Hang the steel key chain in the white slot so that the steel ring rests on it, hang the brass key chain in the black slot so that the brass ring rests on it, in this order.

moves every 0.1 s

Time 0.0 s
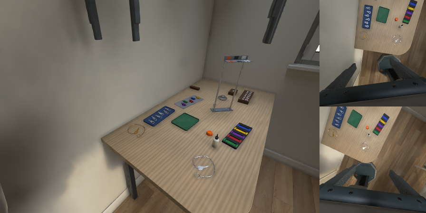C530 R572506322500600500593500463128e597464244 L468508368500600500593500463128e413475312

R500499498 L500499498
B500498502
B501494506
B502488512
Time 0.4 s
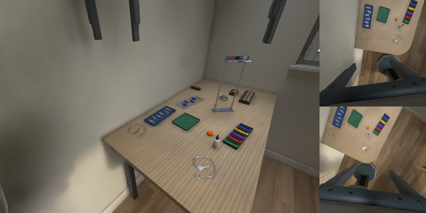C530 R572506321500600500593500463128e597464243 L468508368500600500593500463128e413475312

B502481518
B503475524
B505469530
B506463536
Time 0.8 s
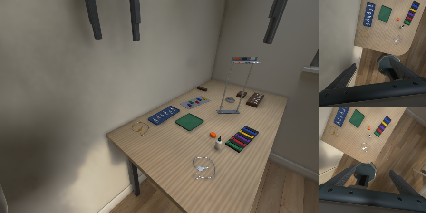C530 R572506321500600500593500463128e596464243 L468508367500600500593500463128e412475314

R501500500 B506458541
L501499499 B507454546
B508449550
B509445555
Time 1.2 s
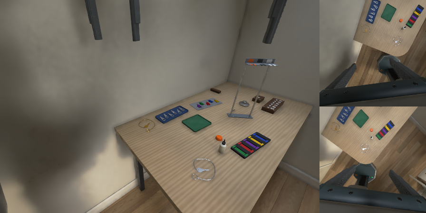C530 R572506322500600500593500463128e595464242 L468508368500600500593500463128e412475315

B510441559
B511437561
B512434564
B513432567
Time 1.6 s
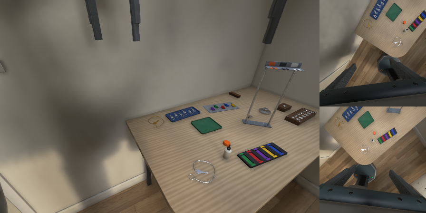C530 R572506322500600500593500463128e594464242 L468508368500600500593500463128e412475316

B513431569
B513430570
B513429570
B513428571
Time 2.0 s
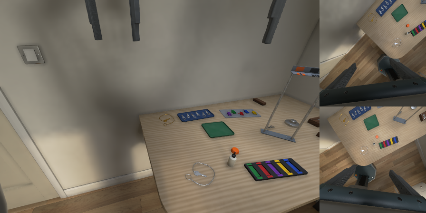C530 R572506322500600500593500463128e597464244 L468508368500600500593500463128e413475313

B513429571
B513430570
B512431568
B512433566
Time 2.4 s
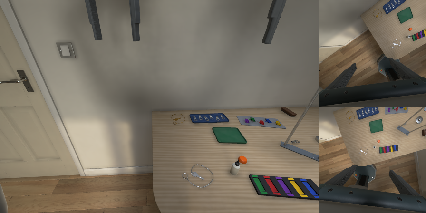C530 R572506322500600500593500463128e594464243 L468508368500600500593500463128e411475316

B511436563
B511439561
B510442557
B509446553
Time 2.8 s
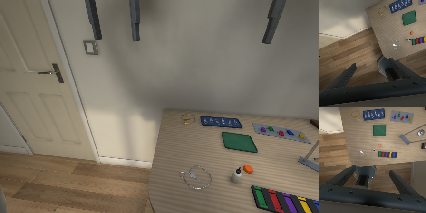C530 R572506322500600500593500463128e594464243 L468508368500600500593500463128e411475315

B508450549
B507455545
B506460540
B505465534
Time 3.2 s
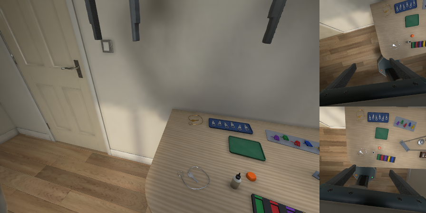C530 R572506322500600500593500463128e595464243 L468508368500600500593500463128e412475314

B504471528
B503477523
B502483517
B502489510
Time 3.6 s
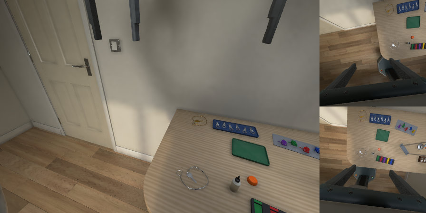C530 R572506322500600500593500463128e596464244 L468508368500600500593500463128e412475313

B501496504
hold
hold
hold
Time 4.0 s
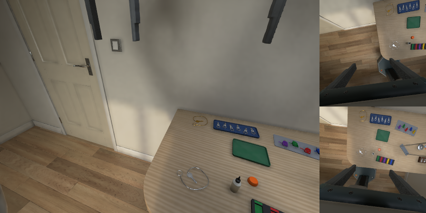C530 R572506322500600500593500463128e597464244 L468508368500600500593500463128e413475312

hold
hold
hold
hold
hold
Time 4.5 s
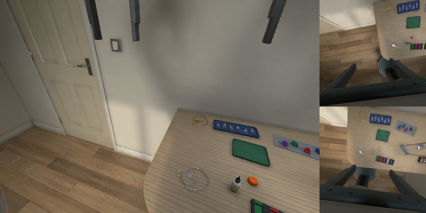C530 R572506322500600500593500463128e597464244 L468508368500600500593500463128e413475312

R499502499500500500460
R497507500500499500460e507505507
R491518503500498500460e512509511
R485530506500496500460e512510513
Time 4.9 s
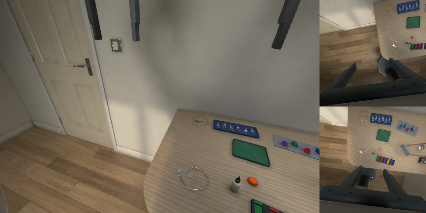C530 R570510322500600500593500464065e598465245 L468508368500600500593500463128e413475313

R478544509500495500460e509511517
R473554511500493500486e513517524
R470560512500492500500
R468563513501492501500
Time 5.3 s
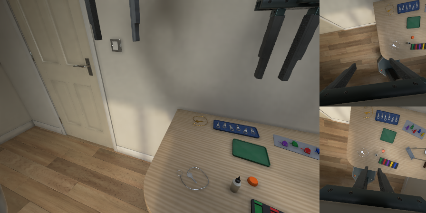C530 R562527327501600499596499471036e602469251 L468508368500600500593500463128e413475313

R467565513501492501500e501517530
R467566513501492501500e495516532
R466565513500492501500e491516534
R467565514500492501500e489517536
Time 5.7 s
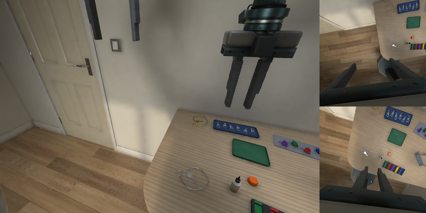C530 R553545331500600500598500478036e601474261 L468508368500600500593500463128e413475312

R467566514500492501500e487519538
R467566514501492501500e485521539
R467566513501492500500e483524540
R467565513501492500500e481526541
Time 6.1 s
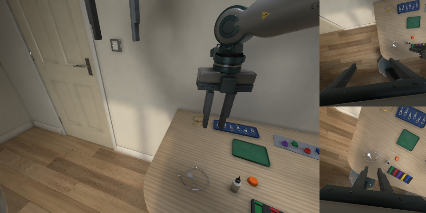C530 R541569336500600500599500488036e596480272 L468508367500600500593500463128e413475312

R467566513501492500500e478528541
R468566513501492501500e477530541
R470567512501492501500e477532540
R473568511500492501500e477535539
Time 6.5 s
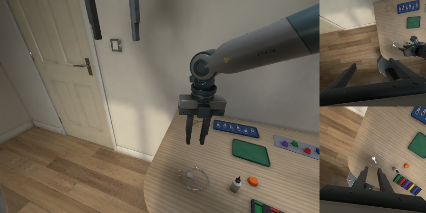C530 R531591341500600500600500497036e589488285 L468508367500600500593500463128e413475312

R476570509500492501500e478537537
R480571508501492501500e479540536
R484572506501492500500e482541533
R488571504501492500500e484542530
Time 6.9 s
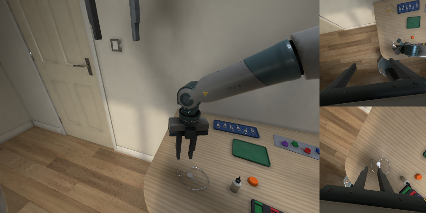C530 R525611343500600499600500504036e582500297 L468508367500600500593500463128e413475312

R492565502501493500500e486539526
R496555501e489534521
R498539500501497501500e493524514
R499525499e496517509
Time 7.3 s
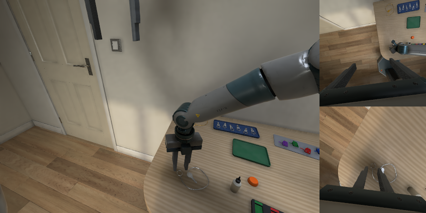C530 R523630344500600500599500510036e578511304 L468508367500600500593500463128e413475312

hold
hold
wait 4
R501499498
R501498498
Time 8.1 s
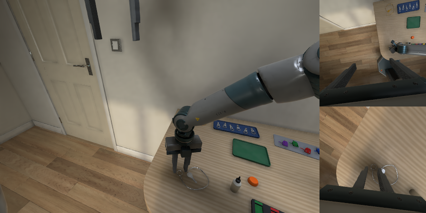C530 R523633344499600500599500511036e577513305 L468508367500600500593500463128e413475312

hold
hold
hold
R501499499500500500496
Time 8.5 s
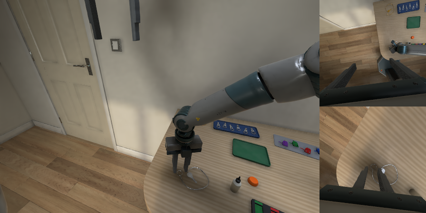C530 R523633344499600500599501511036e577512304 L468508367500600500593500463128e413475312

R501501499
R501503499
R501505500
R501505500
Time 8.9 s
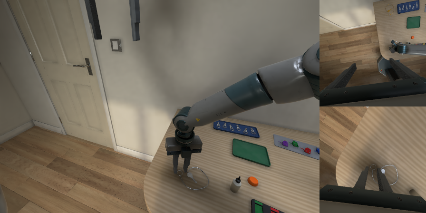C530 R523634344499600500599501511032e577513305 L468508367500600500593500463128e413475312

R501506500
R501506500e504512505
R501506500500500499500e506516506
R501506500e509516505
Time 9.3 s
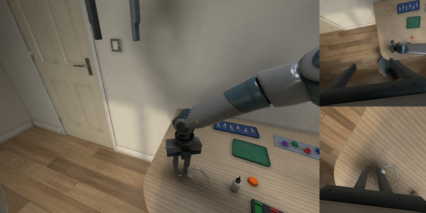C530 R523636345500600500599500511032e578516306 L468508367500600500593500463128e413475312

R501506501e505514505
R501506500e502511504
R501505500500500500500e500508503
R500505499
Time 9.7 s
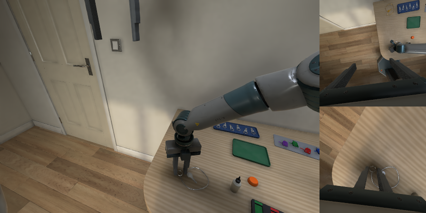C530 R523638345500600500599500511032e579519307 L468508367500600500593500463128e413475312

R500505499
R500504499
R501504499
R501503499
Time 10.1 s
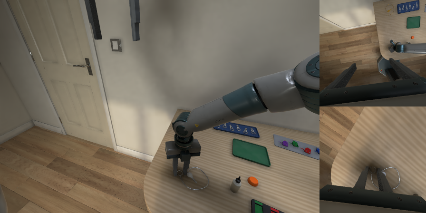C530 R523640345500600500599500511032e579520307 L468508367500600500593500463128e413475312

R501503499
R501504499
R500499499
hold
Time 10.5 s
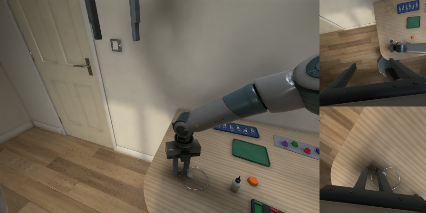C530 R523640345500600500599500511032e579520308 L468508367500600500593500463128e413475312

hold
hold
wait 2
R501499499500500500485
hold
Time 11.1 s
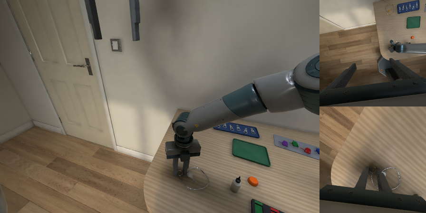C530 R523640345500600500599500511030e579520307 L468508367500600500593500463128e413475312

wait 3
R500499499500500500490
hold
hold
R500497498
R501493498
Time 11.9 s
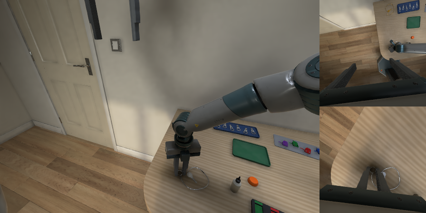C530 R523639345500600499599500511024e579520307 L468508367500600500593500463128e413475312

R501485499501501500500
R501477499501502500500
R500470499500503500500
R500464499500504500500
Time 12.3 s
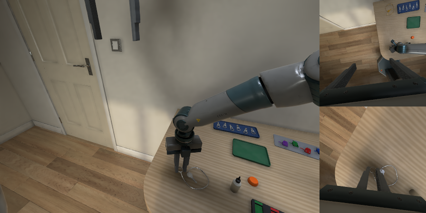C530 R523632345500600500600500509024e580516306 L468508367500600500593500463128e413475312

R500458499500505500500e504478489
R501452499500506500500e504474486
R501444498500507500500e504470483
R500436498500508500500e504468481
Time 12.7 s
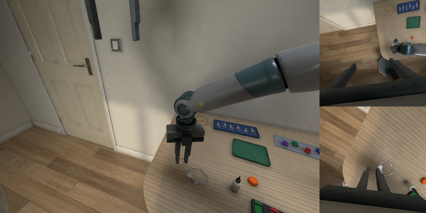C530 R524617345500600500600500502024e582508301 L468508367500600500593500463128e413475312

R500429498500509500500e504466479
R501425499499510500500e503466478
R500424499499510500500e501467477
R500424499499510500500e499469477
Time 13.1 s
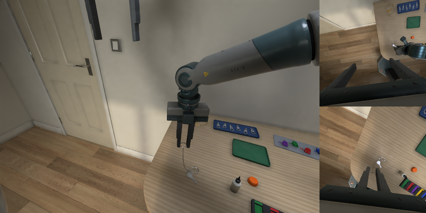C530 R523594345500600500600500492024e583497294 L468508367500600500593500463128e413475312

R500424498500510500500e497471477
R500423498500510500500e495472477
R501423498500510500500e493474478
R501423498500510500500e491476480
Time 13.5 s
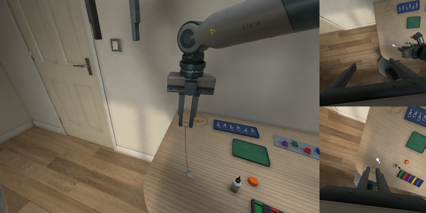C530 R523573345500600500598500482024e582486286 L468508367500600500593500463128e413475312

R503424497500511500500e490478481
R506425496500511500500e490479481
R511427495500511500500e492480481
R517430493500510500500e496482481
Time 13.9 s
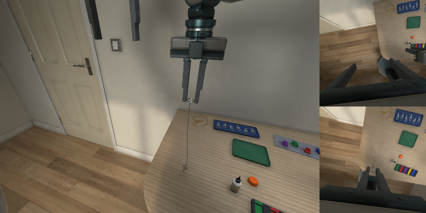C530 R525549345500600500595500470024e579479279 L468508367500600500593500463128e413475312

R524436490500510500500e501484481
R531443488500510500500e507486480
R538452486500510500500e513488480
R543459484500510500500e518490479
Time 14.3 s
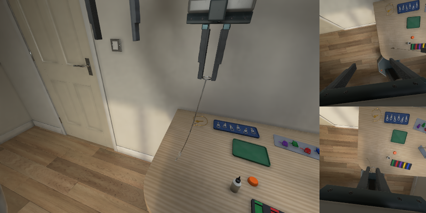C530 R535528342500600500591500459024e581474272 L468508367500600500593500463128e413475312

R551465481500511499500e525491477
R557472479500511499500e531493475
R564479477500511499500e537496472
R568487476500510500500e541499470
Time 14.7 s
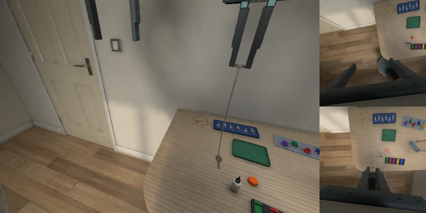C530 R553520335500600500585500448024e591471263 L468508367500600500593500463128e413475312

R570493475500510500500e544502469
R572497474500510500500e545504469
R572500474499511500500e544506469
R572502474499511500500e542508469
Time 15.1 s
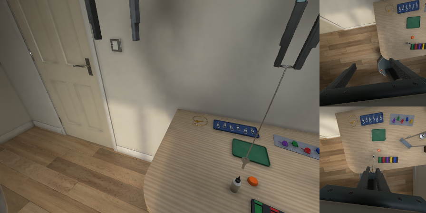C530 R573519329500600500580501440024e605471252 L468508368500600500593500463128e413475312

R572502474500511499500e540510470
R572502474500510499500e538512470
R573502474500510499500e536514471
R573502474500510500500e534515472
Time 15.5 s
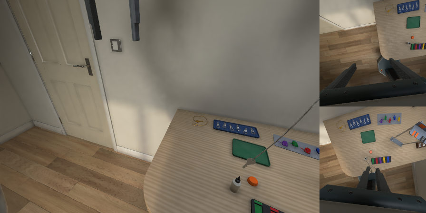C530 R598520320500600500571500430024e618475242 L468508368500600500593500463128e412475312

R572502474500510499500e531515474
R572503474500511499500e529516475
R571504474499511499500e527516477
R571507474499511500500e526518479
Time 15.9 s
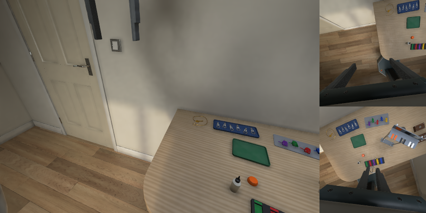C530 R621521313500600500563500422024e628480233 L468508368500600500593500463128e412475313

R569510475500510500500e530524482
R568514475500510499500e532529483
R565518475500510499500e530529484
R562521476500510499500e526526484
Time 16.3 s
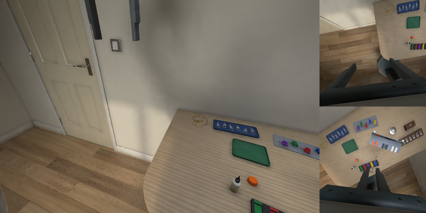C530 R643526305500600500554501416024e638488226 L468508368500600500593500463128e412475313

R555522478500509499500e521522486
R548521481500507499500e518519488
R540520484500506499500e515517490
R534519486500505499500e513515492
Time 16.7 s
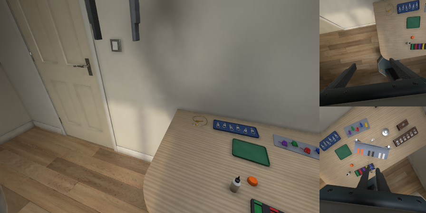C530 R658533300500600500546500411024e644495221 L468508368500600500593500463128e412475313

R528519488500504499500e511514493
R523519489500504500500
R516515492
R510510495
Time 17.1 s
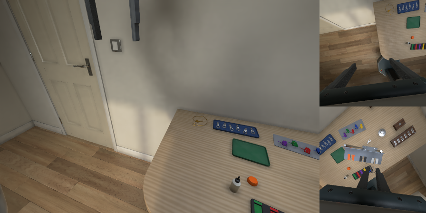C530 R666539297500600500543500410024e647499218 L468508368500600500593500463128e412475313

R505505497
R502502498500500499500
hold
hold
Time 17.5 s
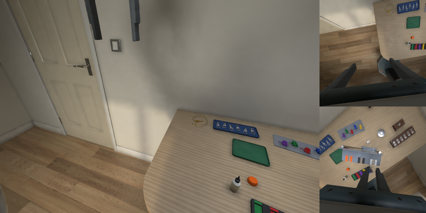C530 R667540296500600500543500410024e648500217 L468508368500600500593500463128e412475313

hold
hold
R498498499
R497498499
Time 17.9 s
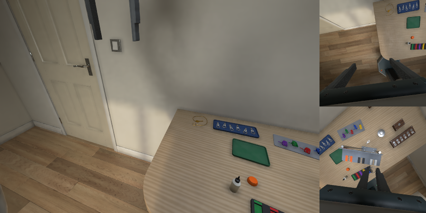C530 R667540296501600500543500410024e648500217 L468508368500600500593500463128e412475313

hold
R497499500
hold
hold
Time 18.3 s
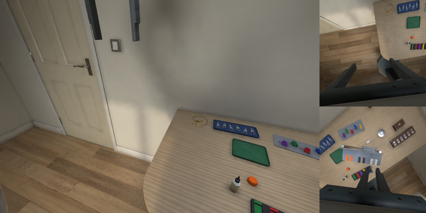C530 R666540296501600500543500410024e648500217 L468508368500600500593500463128e412475313

hold
hold
hold
hold
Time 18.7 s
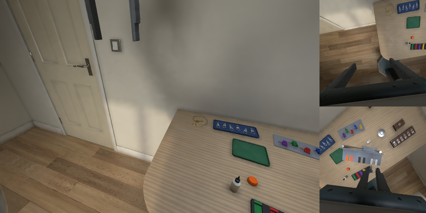C530 R666540296501600500543500410024e648500217 L468508368500600500593500463128e412475313

hold
hold
hold
hold
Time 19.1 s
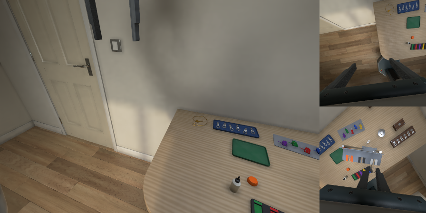C530 R666540296501600500543500410024e648500217 L468508368500600500593500463128e412475313

hold
hold
hold
hold
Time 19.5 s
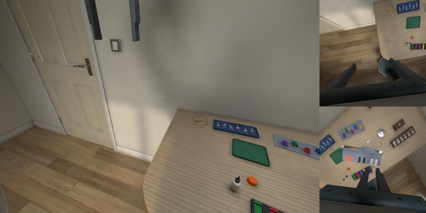C530 R666540296501600500543500410024e648500217 L468508368500600500593500463128e412475313

hold
hold
hold
hold
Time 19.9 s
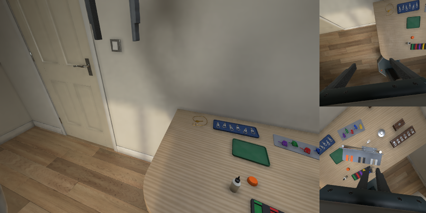C530 R666540296501600500543500410024e648500217 L468508368500600500593500463128e412475313

hold
hold
hold
hold
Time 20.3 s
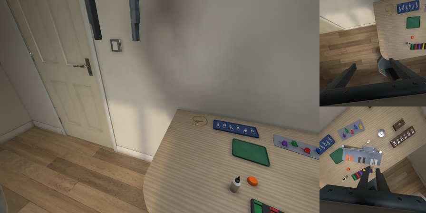C530 R666540296501600500543500410024e648500217 L468508368500600500593500463128e412475313

hold
hold
hold
hold
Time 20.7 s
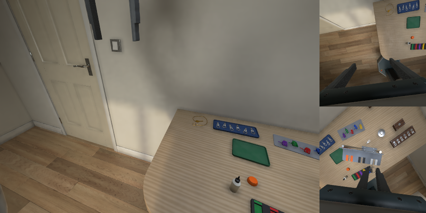C530 R666540296501600500543500410024e648500217 L468508368500600500593500463128e412475313

hold
hold
hold
hold
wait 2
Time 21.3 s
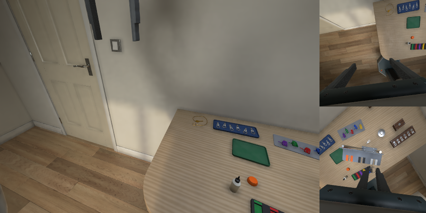C530 R666540296501600500543500410024e648500217 L468508368500600500593500463128e412475313

R501499499
R503500501
R507502502
R510503504
